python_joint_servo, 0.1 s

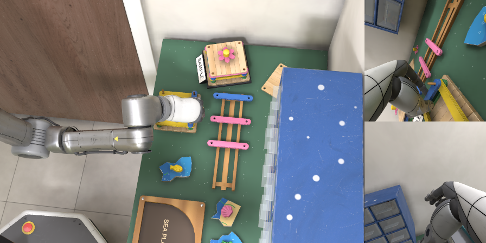R joints 68 59 -43 136 -144 90 -51, 580 -92 397, 53 58 -63, 81 -56 17, 104, tips 9 -10 133, 25 112 135, 7 113 135, -11 113 131. L joints 0 12 0 114 -17 -74 -12, 522 454 36, 3 57 -82, -100 5 0, 5, tips 16 -37 135, 17 -66 136, 7 -48 68, -11 -47 60. Torso joints 708. Base. Camera 649 -185 1348, -10 41 -90, 99 9 -7
right.servo_j([1.193, 1.033, -0.757, 2.372, -2.514, 1.573, -0.895])
right.gripper.move(0.104)
right.move_thumb(0.009, -0.010, 0.133)
right.move_index(0.025, 0.112, 0.135)
right.move_middle(0.007, 0.113, 0.135)
right.move_ring(-0.011, 0.113, 0.131)
left.servo_j([-0.006, 0.206, 0.008, 1.996, -0.292, -1.288, -0.210])
left.gripper.move(0.005)
left.move_thumb(0.016, -0.037, 0.135)
left.move_index(0.017, -0.066, 0.136)
left.move_middle(0.007, -0.048, 0.068)
left.move_ring(-0.011, -0.047, 0.060)
torso.move(0.708)
base.move(0.000, 0.000, 0.000)

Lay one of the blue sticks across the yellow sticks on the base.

left.move_thumb(0.016, -0.036, 0.134)
left.move_index(0.017, -0.066, 0.135)
